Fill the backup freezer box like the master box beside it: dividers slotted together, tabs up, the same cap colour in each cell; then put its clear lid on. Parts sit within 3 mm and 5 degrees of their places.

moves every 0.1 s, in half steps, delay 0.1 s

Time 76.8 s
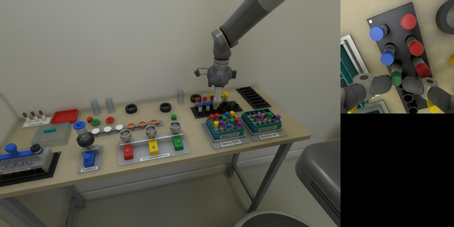C539 R545623423500600500520500598012t500481658i530624657m500516660r470625657e576493352

Rt500500499i500499501m500497498r500499501
Rt500502498i500494505m500495497r500493506
R500498500i500493506
R500480500t500504498i500492506m500494498r500492506
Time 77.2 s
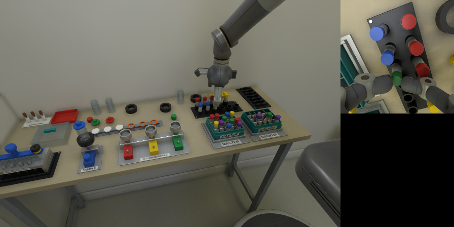C539 R545623423500600500520500598010t500481658i530623659m500515660r470623659e576493352

R502460500i500492506r500492506
R510438495500498502500i500492506r500492506
R523428487500494500500i500492505r500492505
R554434473500486500500i500492505r500492505
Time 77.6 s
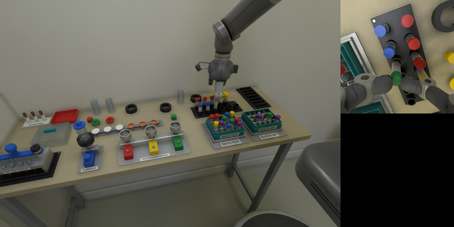C539 R546615423500600500519500598010t500481659i530613666m500515661r470613667e580489349

R583450459500478500500i500492505r500493504
R601472450498474500500i500493504r500493504
R607490446498472498500
R607500446498472498500
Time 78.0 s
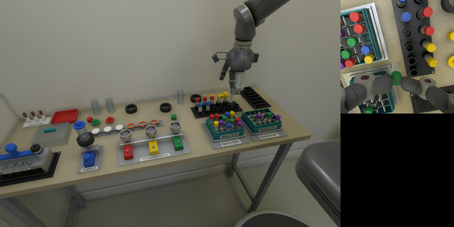C539 R563604415499600500504500600010t500481659i530603672m500515661r470603672e595479339

R605504448498472498500
R585508459500478498500
R558512471500486498500
R529510484498492498500
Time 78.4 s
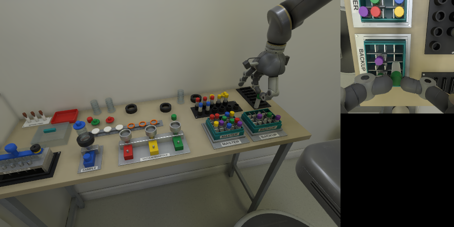C539 R585604404499600501484499599010t500481659i530601673m500515661r470601674e611473331

hold
hold
hold
R500512500502500498500
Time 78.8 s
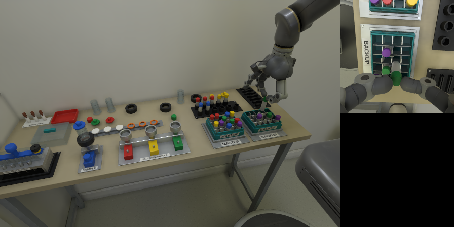C539 R588605402500600500481500598010t500481659i530601673m500515661r470601674e612473330

R502522498504500498500
R500526498
R500526500502500500500
R502526500
